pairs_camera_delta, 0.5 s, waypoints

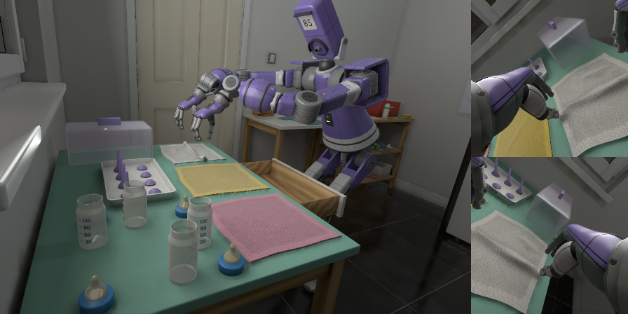R -217 -141 1254, -8 95 30, -88 7 -47, 35, tips 15 22 126, 22 72 128, 4 73 128, -13 72 124. L -126 -83 1092, -9 95 30, 88 -7 47, 34, tips 15 -23 126, 21 -72 128, 3 -72 128, -14 -72 125. Base. Camera 1142, 7 -95 -30

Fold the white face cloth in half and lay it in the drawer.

R: position x=-17 y=+56 z=+10 grip=+41 thumb thumb_x=+0 thumb_y=-21 thumb_z=-2 index index_x=-1 index_y=+21 index_z=-3 middle middle_x=+0 middle_y=+19 middle_z=-3 ring ring_x=+0 ring_y=+21 ring_z=-3 | L: position x=-17 y=+56 z=+10 rotation rx=-0.1 ry=+0.0 rz=+0.0 grip=+42 thumb thumb_x=+0 thumb_y=+22 thumb_z=-2 index index_x=+0 index_y=-20 index_z=-2 middle middle_x=+1 middle_y=-20 middle_z=-3 ring ring_x=+1 ring_y=-20 ring_z=-3 | base forward=+0 left=+0 turn_left=+0.0
